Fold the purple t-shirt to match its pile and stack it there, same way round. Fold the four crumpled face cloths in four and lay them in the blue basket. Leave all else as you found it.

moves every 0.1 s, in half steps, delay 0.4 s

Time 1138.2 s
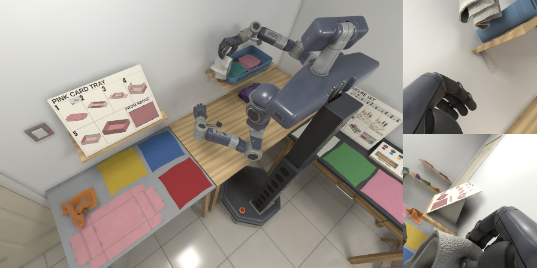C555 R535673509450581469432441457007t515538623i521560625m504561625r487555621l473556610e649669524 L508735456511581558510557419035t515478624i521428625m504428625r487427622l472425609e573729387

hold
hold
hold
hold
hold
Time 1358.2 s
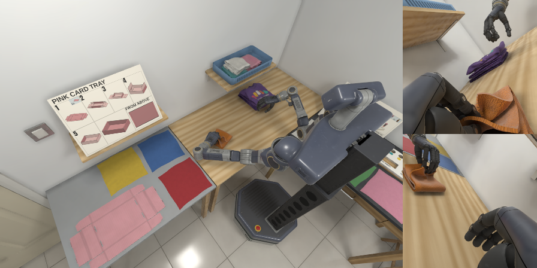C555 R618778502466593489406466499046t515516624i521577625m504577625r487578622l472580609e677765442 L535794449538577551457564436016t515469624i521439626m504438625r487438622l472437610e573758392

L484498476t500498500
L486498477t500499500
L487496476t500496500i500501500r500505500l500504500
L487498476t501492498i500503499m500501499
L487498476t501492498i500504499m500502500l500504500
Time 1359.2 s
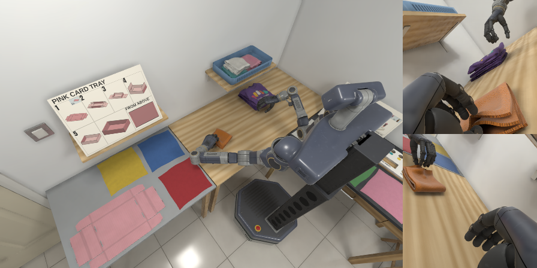C555 R618778502466593489406466499046t515516624i521577625m504577625r487578622l472580609e677765442 L529794439538577552457564436014t516465623i521437625m504436625r487438622l472436610e568757389

L492476486t500504500i500497500m500497500r500496500l500496500e494504486
L493476487e494510475
L497486492i500498500m500498500e496508482
hold
L501500499
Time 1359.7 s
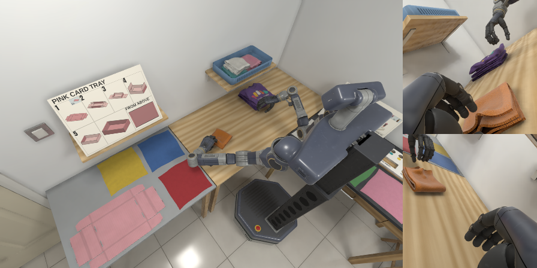C555 R618778502466593489406466499046t515516624i521577625m504577625r487578622l472580609e677765442 L526790435538577551457564436029t515475624i521431626m504431625r487431622l472429610e565757388

hold
R496500496501498499500t500499500i500501500m500501500r500501500l500501500 L503498497500498500500
R473504484503492500500 L506490489499488499500e521514487
R449508472506484500500t500498500i500502500m500502500r500502500l500502500 L510482479497478497500t500501500e541526473
R439510465506480500500 L513478476496474496500e550528465
R439508465506478500500t500498500i500502500m500502500r500502500l500502500 L513478476496472496500e550526462
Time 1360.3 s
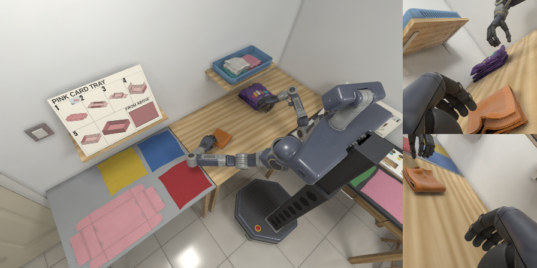C555 R618778502466594489406466499046t515516624i521578625m504577625r487578622l472580609e677765442 L525789434538577552458564436033t515477624i521429626m504429625r487429622l472427610e565759385

R438508466506480500500 L513478476496472496500e548522463
R438510466506480500500t500498500i500502500m500502500r500502500l500502500 L511478477496472496500i500499500m500499500r500499500l500499500
R438510466506480500500 L511478477496472496500
R438510466506478500500t500498500i500502500m500502500r500502500l500502500 L511478477496472496500
R439510465507478501500 L513478476496474496500
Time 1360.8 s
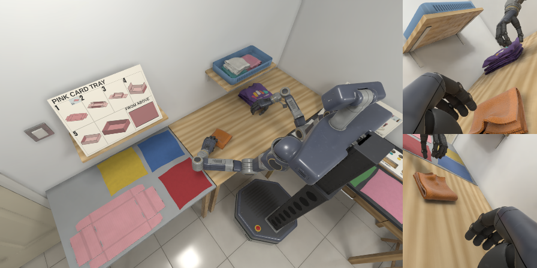C555 R602780494469594487408467481051t515514624i521580625m504580625r487580622l472583609e674764444 L527783428527578556477562425033t515478624i521429626m504429625r487429622l472427610e578766376

R439510465506480503500t500498500i500502500m500502500r500502500l500501500 L513478476496474496500t500501500
R438510466504480501500 L511478477496472496500
R438510466506480500500t500498500i500502500m500502500r501502500l500502500e472482525 L510478479496474496500
R438510466506480500500 L508486486499484499500
R441510466506480500500t500498500i500502500m500502500r500502500
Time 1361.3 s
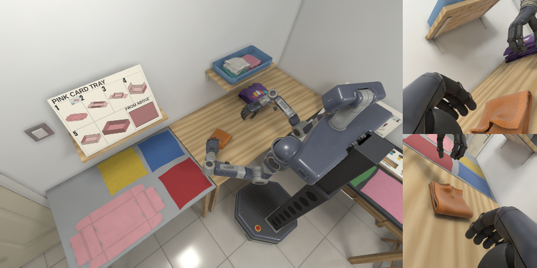C555 R585784485472595486414468461056t515512624i521582625m504582625r487583622l472585609e667762448 L530777422515580558499559419035t515478624i521428626m504428625r487428622l472426610e591769363

R438508466507480501500
R438510466507480501500t500498500i500502500m500502500r500502500l500501500 L500500500
R439510465506480500500
R439508465506480500500t501498500i500502500m500502500r500502500l501501500
R439508465504480501500l501501500
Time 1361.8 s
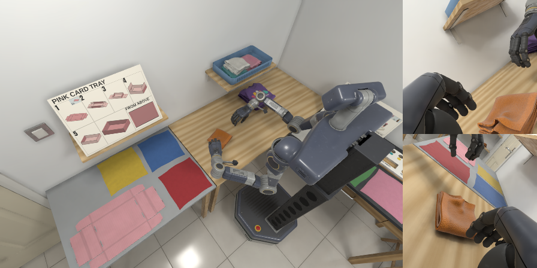C555 R569786476475596486422471445060t515510624i521585625m504585625r488585622l472587609e658756454 L531774420509581558511557419035t515478624i521428626m504428625r487428622l472426610e597769355

R445508467504480501500
R466504480504488501500t500499500
hold
hold
hold
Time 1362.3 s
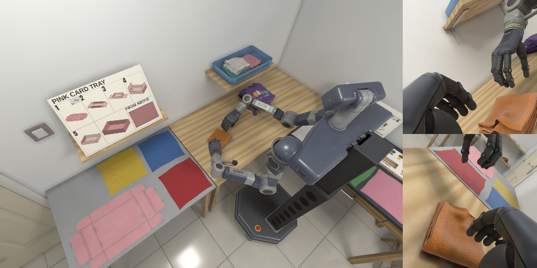C555 R552790467477596486434474429064t515507624i521587625m504587625r487587622l473589609e642746457 L531775420509581558511557419035t515478624i521428626m504428625r487428622l472426610e597769355

hold
hold
R503500500
R504500501
hold
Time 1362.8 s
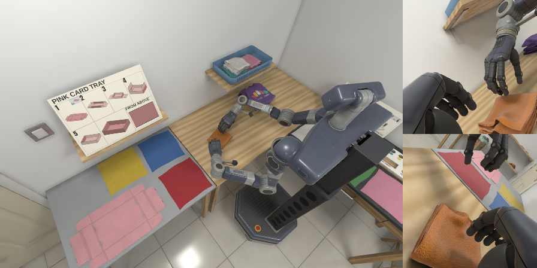C555 R549790466477597487437475426065t515507624i521587625m504587625r487587622l473589609e641745457 L531775420509581558511557419035t515478624i521428626m504428625r487428622l472426610e597769355

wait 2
R501504499
R501512496
R500518494
R499522493t500501500i500499500m500499500r500499500
R499522493499500501500
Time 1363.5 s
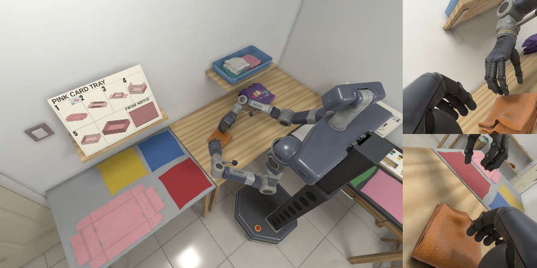C555 R549791466477597487437475426065t515507624i521587625m504587625r487587622l473589609e641745457 L531775420509581558511557419035t515478624i521428626m504428625r487428622l472426610e597769355

R499522493
R499520496
R499516496t500501500i500499500r500497500l500497500
R500508494499500501500t500506500i500497500m500498500
R500500494496500504500t500504500i500496500m500497500r500497500l500499500
